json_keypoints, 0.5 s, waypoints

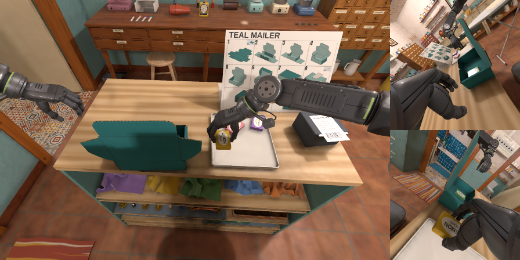R 480 -84 913, -11 5 -99, 5 100 5, 41, tips 13 9 104, 20 62 105, 6 63 105, -8 34 47, -18 35 43. L 504 363 992, 4 -13 -99, -27 95 -14, 41, tips 13 -13 104, 18 -67 105, 4 -67 105, -11 -67 102, -23 -68 91. Base. Head 0 50. Camera 131 1 1374, 64 0 -77, 0 -100 0
{"right": {"points": [493.0, -90.9, 1032.3, 478.6, -114.7, 911.6, 481.5, -53.9, 914.7], "thumb": [12.5, 9.1, 104.5], "index": [19.8, 62.4, 105.3], "middle": [5.6, 62.9, 105.3], "ring": [-8.2, 34.5, 47.5], "little": [-18.3, 34.7, 43.2]}, "left": {"points": [499.1, 379.3, 1111.3, 495.4, 392.5, 988.2, 511.8, 333.8, 996.7], "thumb": [12.5, -12.6, 104.4], "index": [17.6, -66.9, 105.4], "middle": [3.9, -66.6, 105.3], "ring": [-10.7, -67.0, 102.2], "little": [-23.1, -68.4, 91.4]}, "base": [0.0, 0.0, 0.000], "head": [-0.001, 0.872]}

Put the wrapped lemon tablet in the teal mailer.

{"right": {"points": [510.0, 0.4, 1064.9, 491.7, -14.9, 945.0, 496.0, 31.0, 947.4], "thumb": [14.2, 29.9, 101.5], "index": [18.8, 52.5, 103.3], "middle": [5.3, 54.3, 103.2], "ring": [-8.2, 34.5, 47.3], "little": [-18.0, 34.7, 43.2]}, "left": {"points": [499.4, 379.5, 1110.9, 495.7, 392.8, 987.8, 512.1, 334.0, 996.3], "thumb": [12.7, -12.4, 105.2], "index": [17.4, -67.2, 104.9], "middle": [3.9, -66.6, 105.2], "ring": [-10.7, -67.1, 102.2], "little": [-23.5, -68.3, 92.2]}, "base": [0.0, -0.1, 0.000]}
